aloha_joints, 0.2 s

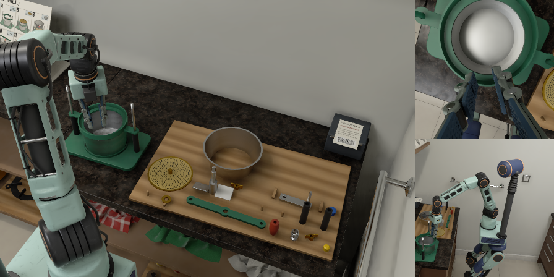R joints -53 24 -32 104 15 51 -23, 467 221 982, 8 3 -100, 60 -80 2, 25. Torso joints 336. Base. Camera -432 -477 2013, 66 25 -71, 38 -92 2
[-0.919, 0.415, -0.553, 1.819, 0.268, 0.896, -0.398, 0.18, 0.336, 0.000, 0.000, 0.000]

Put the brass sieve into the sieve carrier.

[-0.855, 0.391, -0.587, 1.873, 0.270, 0.887, -0.383, 0.19, 0.336, 0.000, 0.000, 0.000]
